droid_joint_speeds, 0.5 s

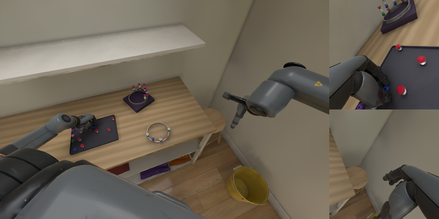R joints 70 70 -65 118 -125 81 -98, 520 -145 1073, 0 0 -100, 96 -28 0, 96, tips 17 -13 122, 29 106 123, 6 107 125, -18 107 121. L joints -30 60 2 71 -76 25 134, 347 601 801, -2 0 -100, -99 -16 2, 8, tips 17 -33 124, 25 -59 125, 6 -56 125, -13 -41 60. Torso joints 751. Camera 120 27 1500, 58 23 -78, 36 -93 0

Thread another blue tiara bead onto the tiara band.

[0.00, 0.00, 0.00, 0.00, 0.00, 0.00, 0.00, 0.00, 0.000, 0.000, 0.000, 0.000, 0.000, 0.000, 0.000, 0.000, 0.000, 0.000, 0.000, 0.000, 0.00, 0.41, -0.58, 0.11, 1.10, -0.39, -0.56, 1.00, 0.000, 0.000, 0.000, 0.000, 0.000, 0.000, 0.000, 0.000, 0.000, 0.000, 0.000, 0.000, -0.001]
